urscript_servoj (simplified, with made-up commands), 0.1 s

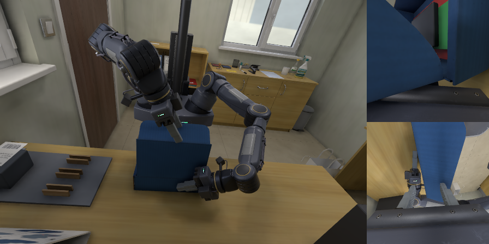R joints -1 54 40 52 -21 83 -59, 578 3 266, -10 47 -88, -99 -2 10, 54. L joints 25 86 61 48 -26 75 -4, 607 37 48, -19 -83 -53, 11 51 -85, 0. Torso joints 485. Base. Camera 999 -25 560, -85 8 -53, 2 99 12
right: servoj([-0.0139, 0.9351, 0.6926, 0.9113, -0.3751, 1.4559, -1.0238])
right: rq_move(129)
left: servoj([0.4361, 1.5010, 1.0601, 0.8425, -0.4580, 1.3113, -0.0718])
left: rq_move(255)
set_torso([0.485])
set_base([0.000, 0.000, 0.0000])

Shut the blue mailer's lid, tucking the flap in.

right: servoj([0.0348, 0.8829, 0.6979, 1.0747, -0.3715, 1.3466, -1.0103])
